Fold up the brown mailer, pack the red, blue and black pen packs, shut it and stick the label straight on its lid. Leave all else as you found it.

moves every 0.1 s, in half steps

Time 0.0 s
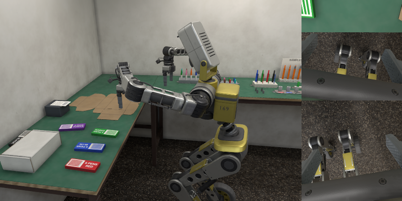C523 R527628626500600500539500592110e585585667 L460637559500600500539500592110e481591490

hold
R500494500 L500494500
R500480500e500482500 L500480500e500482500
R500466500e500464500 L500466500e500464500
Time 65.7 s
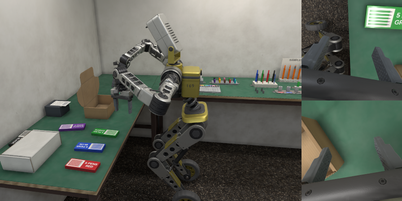C523 R434640657465593514556509582074e489576708 L459636531500600500409500542074e507605483

R596494590482558480500
R596494588482558480500
R598494589482558480500
R598492589482558480500
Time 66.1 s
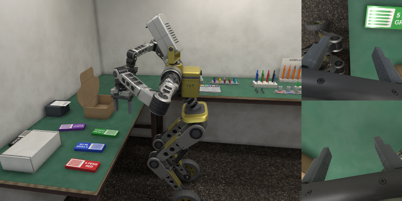C523 R455638675484598511586509550074e506578724 L459636531500600500409500542074e507605482

R596492588482558480500e605534566
R592494582482556480500e605542555
R577494567485546483500e588544539
R556496548490532487500
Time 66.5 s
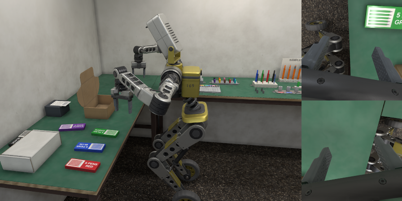C523 R473636691497600501599502515074e528587736 L459636531500600500409500542074e507605482

R529500524495518491500 L498500499
R510502508
hold
hold
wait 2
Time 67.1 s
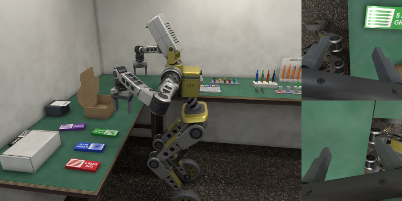C523 R476636693500600500600500510074e532590737 L459636531500600500409500542074e507604483

R502500501
R502498501 L501498498
hold
hold
hold
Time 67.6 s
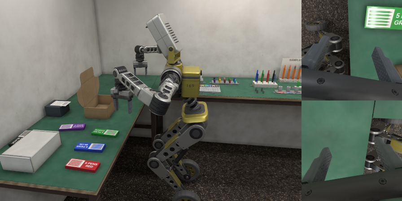C523 R476636693500600500600500510074e532590737 L459636531500600500409500542074e507604482

B500500502
B500500507
B499500514
B499500521
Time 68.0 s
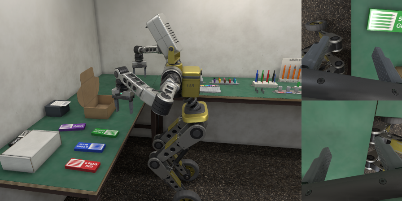C523 R474636691500600500599500513074e530590737 L462636528500600500408500539074e510604482

L502500501 B499500528
B498500535
B498500542
R501500498 L501500498 B498500549
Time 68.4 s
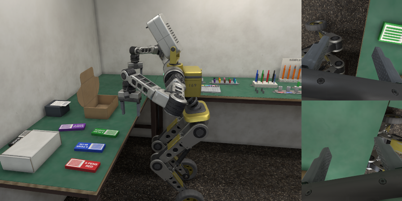C523 R466636682500600500597500524074e517590734 L472636519500600500404500528074e524604479

B497500555
B497500560
L502500501 B497500564
R498500499 B497499568
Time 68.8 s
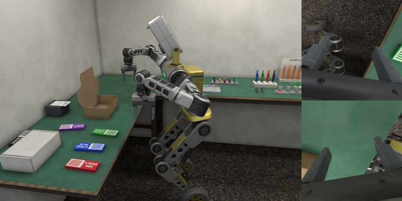C523 R454636666500600500591500542074e496590727 L492636507500600500400500510074e549605477

B496499573
B496500576
L503500499 B496500579
B496500581
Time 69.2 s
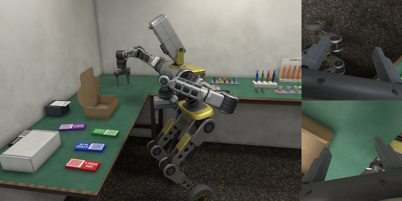C523 R445636643500600500579499562074e471590712 L519636497500600500401500486074e581605481

L500500500500498500500 B496500582
B496500582
B496499583
B496499583
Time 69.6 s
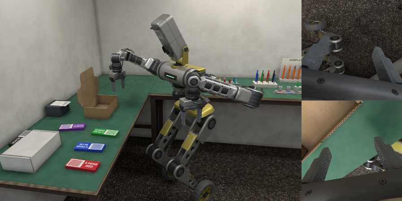C523 R441636616500600500560499580074e449590691 L549636494500600500408500461074e614605495

B497500581
B497500579
B496500576
B496500573
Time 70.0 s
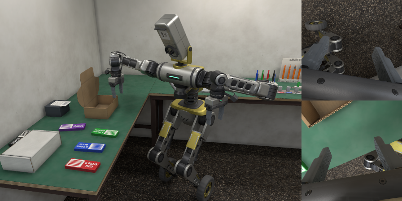C523 R444636591500600500540499592074e434590665 L578636498500600500420500440074e641605514

B497500570
B497499566
B497499560
B497500555
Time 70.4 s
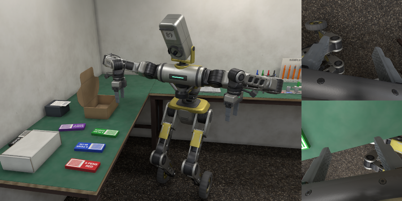C523 R450636572500600500521500598074e426590641 L600636507500600500433500426074e659605536

B498500549
L498500499 B498500543
R499500502 B498500536
R499500502 B498500530
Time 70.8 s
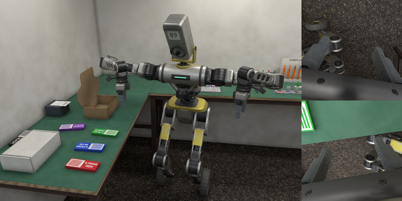C523 R457636560500600500509500600074e424590625 L613636514500600500443500418074e669605551

B499500523
B500500516
R499500502 L498500499500502500500 B500500508
B502500502
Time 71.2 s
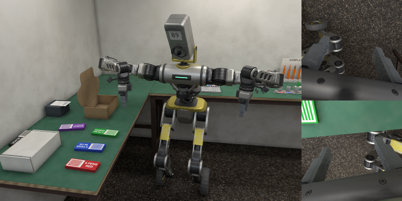C523 R459636557500600500505500600074e423590618 L617636517500600500446499416074e672605558

B508500498
B518500496
R499502497 B528500495
B537500493
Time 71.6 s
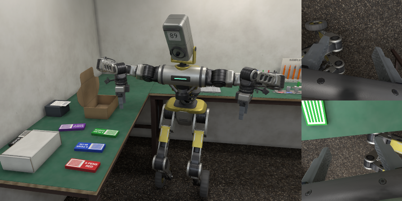C523 R455636549500600500506500600074e421590613 L613636507500600500445499417074e669605550

B545500492
B552500491
B557499490
B562499489
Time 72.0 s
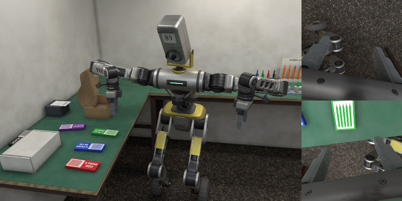C523 R446636530500600500509500600074e414590596 L602636484500600500442499418074e660605526

B566499488
B568499488
B568499488
L500500500 B567499488
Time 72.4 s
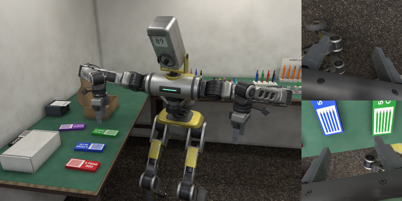C523 R433636506500600500513500599074e404590573 L587636453500600500439500420074e647605494

B565500488
B562500488
B557499489
B552499491
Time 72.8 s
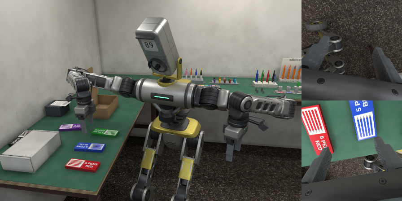C523 R421636485500600500516500599074e394590552 L573636427500600500437500423074e634605464

B545500492
B537500493
B528500495
B518500497
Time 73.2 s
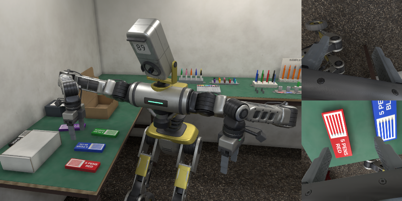C523 R414636473500600500518500598074e387590540 L565636412500600500435500424074e626604446

B509500498
L502498501500500500500
hold
L500500500
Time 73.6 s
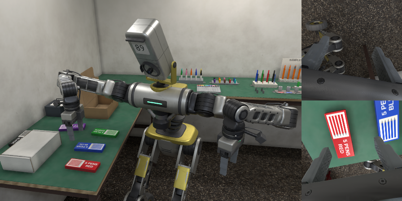C523 R413636472500600500518500598074e386590538 L565636411500600500435500424074e624604444

hold
hold
R447498504500520500520
R393498509499540502500
R373500512499548502500
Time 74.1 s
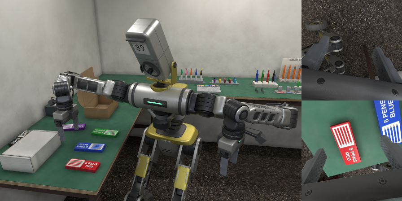C523 R402636473500600500532500595094e387594542 L565636411500600500435500424074e624604444

R373498512499548502500
R373496512499548502500
R373498512499548502500
R372498518499548502500
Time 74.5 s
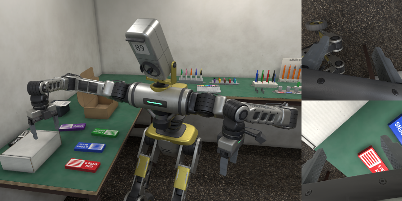C523 R375635476500600499564501577094e387597545 L565636411500600500435500424074e624604444

R376500526501548503500e500490494
R380504541500550504500
R386504554499552504500
R395510570499554504500
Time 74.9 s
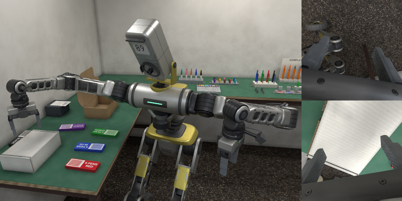C523 R349636485499600500588501548094e387597545 L565636411500600500435500424074e624605444

R403514580499552504500
R411518589499550502500
R419524595501548503500
R434536601501544503500
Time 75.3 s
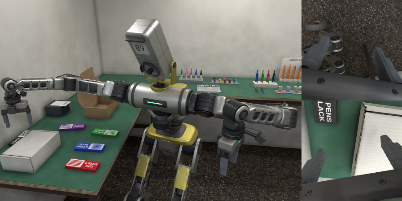C523 R330640504498600500599502512094e387599548 L565636411500600500435500424074e624605444

R450542603501538503500
R465538587499530502500
R478528560499520502500
R490516530501510503500
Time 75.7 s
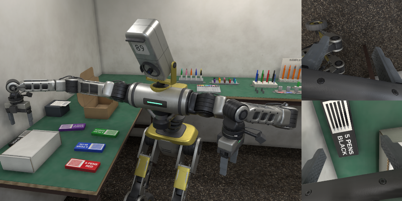C523 R322648523497600500599503489094e389604553 L565636411500600500435500424074e624605444

hold
R500500500
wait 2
R500500500
hold
R499500502
hold
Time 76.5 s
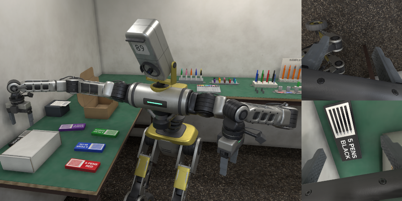C523 R322649524496600501599504488094e389604554 L565636411500600500435500424074e624605444

hold
hold
R495522496500502500500
R490544492
R487554490
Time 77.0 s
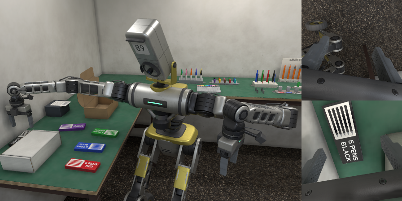C523 R321653524496600501599504487094e388604553 L565636411500600500435500424074e624605444

R489554489
R494554493
R496552499
R498542499
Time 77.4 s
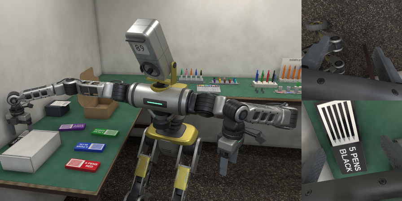C523 R319665522496600501599504487094e387605550 L565636411500600500435500424074e624605444

R500530500
R500516500
R500506500
R500502500
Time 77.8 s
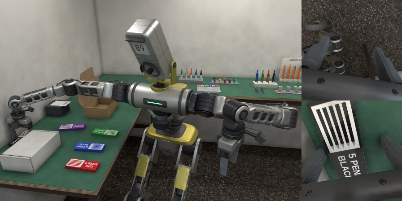C523 R319670522496600501599504487094e387605549 L565636411500600500435500424074e624605444

hold
R500500500500500500461
hold
hold
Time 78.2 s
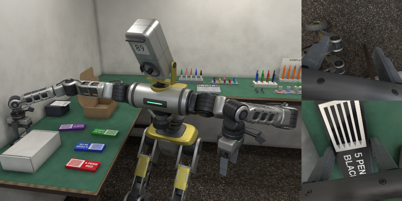C523 R319670522496600501599504487058e387605549 L565636411500600500435500424074e624605444

hold
hold
R500500500500500500496
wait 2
R503450497
R506400496
R512380492500498500500
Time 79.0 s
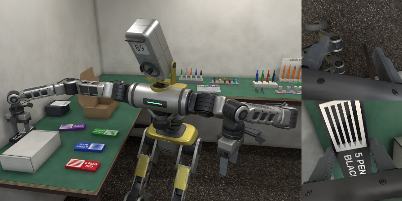C523 R320659522496600500599504487057e388604551 L564636411500600500435500424074e624605444

R517386483501494498500
R535406460501484498500
R556430436500472500500
R571454420500464500500
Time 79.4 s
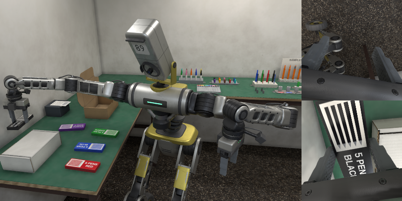C523 R327639513496600500600504499057e388602551 L565636411500600500435500424074e624605444

R575470414501460498500
R577478410501458496500
R579480411501458498500
R584480415501458498500
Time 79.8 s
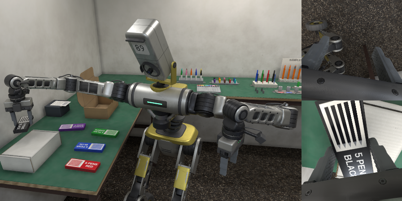C523 R343633494497600500596503529057e387600548 L564636411500600500435500424074e624605444

R591482422501458498500e497480480
R601488437499458497500
R609490449499458497500
R612494456501458496500
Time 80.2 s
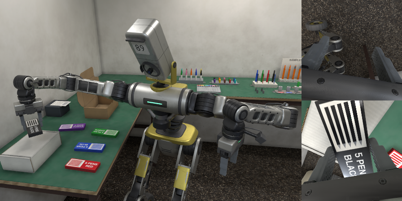C523 R364630480497600499582503557057e387598545 L565636411500600500435500424074e624604444

R613494459501458496500
R614494462501460498500
R614494462501460498500e498474471
R616494462501458496500
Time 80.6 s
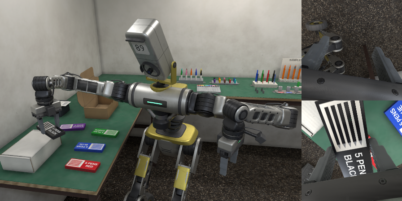C523 R388629471498600500561502579057e386594540 L565636411500600500435500424074e624604444

R616494462501458496500
R614496462501460496500
R612494463499460497500
R592496470499466497500e509468445
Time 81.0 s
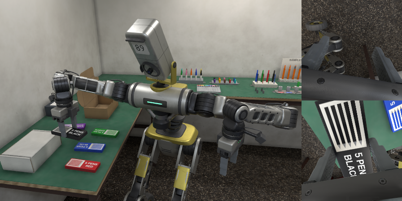C523 R412628462499600500534501594057e386587528 L565636411500600500435500424074e624604444

R567498477501476498500e509474456
R538498487501488498500e506484474
Re503494493
hold
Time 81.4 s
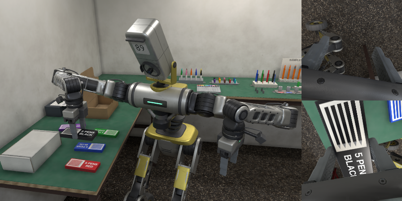C523 R421627459499600500523500597057e388583522 L565636411500600500435500424074e624604444

hold
B499500500
B494500499
B486500497
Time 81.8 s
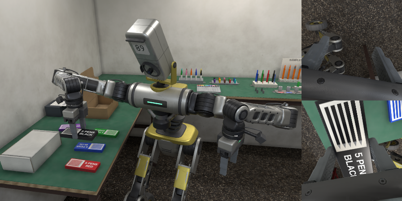C523 R422627460500600500523500597057e388583523 L565636412500600500435500424074e625605445

B476500494
B466500492
B457500491
B450501489
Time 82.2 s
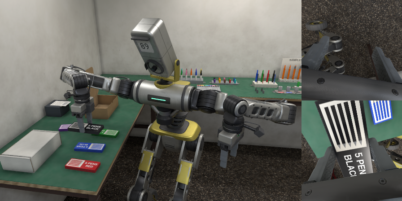C523 R426627475500600500526500597057e394583538 L568636423500600500433500425074e629605455

B444501487
B439501486
B435501486
B433501485
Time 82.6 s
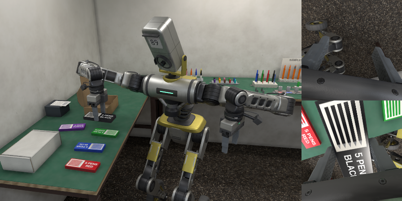C523 R437627502500600500529500596057e407583567 L577636445500600500430500428074e638605473

B432501485
B433501485
B436501485
B440501486
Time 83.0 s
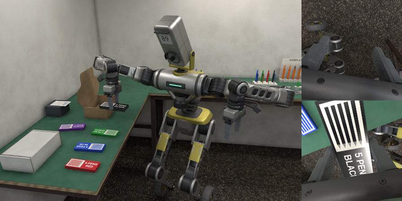C523 R450627532500600500534500594057e423583598 L587636468500600500427500432074e650605494

B445500488
B451500489
B459500491
B468501493
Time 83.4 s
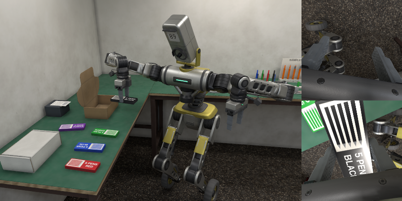C523 R460627554499600500537500593057e436583621 L595636485500600500425500434074e659605509

B478500495
B487500497
B496500497
B502500493
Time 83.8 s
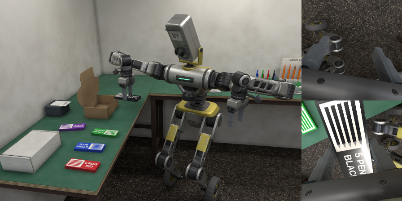C523 R463627561499600500538500592057e440583628 L597636491500600500424500435074e661605513

B505500486
B506500477
R499500502 B507500469
L498500499 B509499461
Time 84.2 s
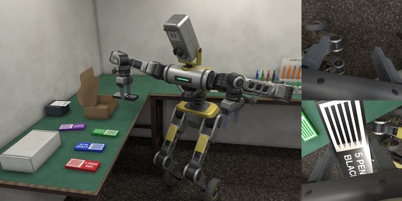C523 R459627565500600500544500590057e440583634 L588636486500600500420500440074e654605505

B511499453
B513499446
B514500440
B516499435
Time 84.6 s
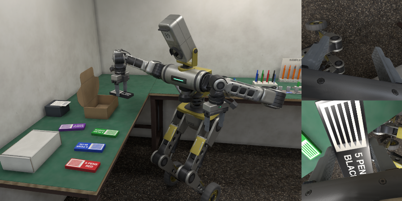C523 R451627578500600500558500582057e444583649 L566636479500600500411500454074e634604487

B517499430
R499500502 L497500501 B518499426
B519499423
B520498421
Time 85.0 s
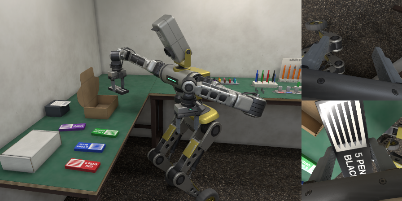C523 R444627598500600500575500567057e452583668 L534636476500600500403500475074e601604468

B520498419
B520499418
B520499418
B520498420
